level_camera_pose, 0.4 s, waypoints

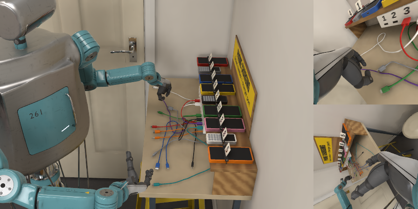R -54 871 932, 8 -21 98, 58 80 12, 96, tips 15 -12 123, 21 106 124, 4 106 125. L 45 1020 1560, 6 100 -3, -52 0 -85, 8, tips 17 -31 106, 18 -63 107, 6 -44 74. Base. Camera 1072, 0 56 83, 100 0 0
R487718483508479598558580512096t500500500i500500500m500500500 L511755640506600497448500415008t500500500i500500500m500500500 B500500500

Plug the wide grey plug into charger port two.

L522766633503600491450493414008
